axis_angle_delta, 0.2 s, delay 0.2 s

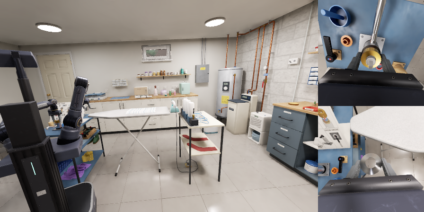R 460 -281 235, 49 -17 -86, -33 -94 0, 57. L 569 51 101, 0 0 -100, 29 96 0, 54. Base. Camera -1174 -454 543, 88 -41 -23, -43 -90 -5

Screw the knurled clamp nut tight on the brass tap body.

right position: 0.0 0.0 0.0; rotation: -0.96 0.26 -0.04 0.1; gripper: 5.2
left position: 0.1 0.0 0.0; rotation: -0.06 -0.01 1.00 7.5; gripper: 6.7
base: 0.0 0.0 0.0
